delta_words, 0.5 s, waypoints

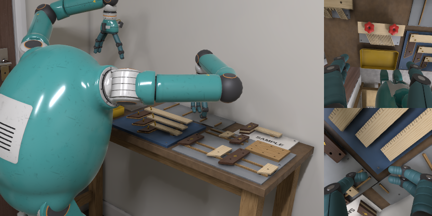R 183 591 1568, -1 100 0, -24 -1 97, 41, tips 0 -29 129, 12 29 131, -12 28 131. L -210 403 1793, 0 100 0, 79 0 -61, 126, tips 0 75 145, 12 -74 147, -12 -74 147. Base. Camera 640, 2 34 94, 100 -5 0

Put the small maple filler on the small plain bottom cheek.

R right 67 near 49 ccw 21 close 2t500502499i500498500m500498500 L right 0
